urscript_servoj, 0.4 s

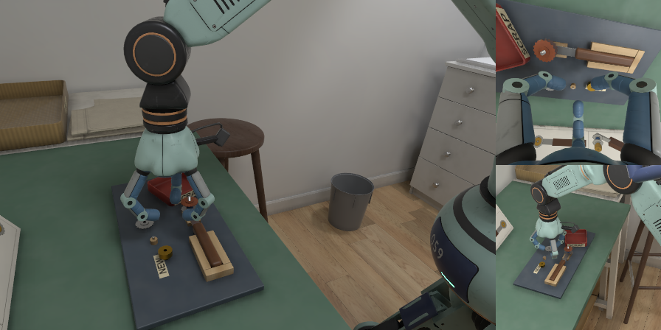R joints -6 36 84 -1 52 -89, 555 65 69, 0 1 -100, -10 99 1, 42, tips 0 -29 132, 25 14 133, -25 14 133. Torso joints 269. Base. Camera 426 492 396, 3 -88 -48, -100 -5 4
servoj([-0.1095, 0.6366, 1.4575, -0.0096, 0.9027, -1.5609])
rq_move(180)
set_thumb([0.000, -0.029, 0.132])
set_index([0.025, 0.014, 0.133])
set_middle([-0.025, 0.014, 0.133])
set_torso([0.269])
set_base([0.000, 0.000, 0.0000])

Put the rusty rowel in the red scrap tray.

servoj([-0.0030, 0.6107, 1.5172, 0.0078, 0.8716, -1.6773])
rq_move(181)
set_thumb([0.000, -0.029, 0.133])
set_middle([-0.025, 0.015, 0.133])
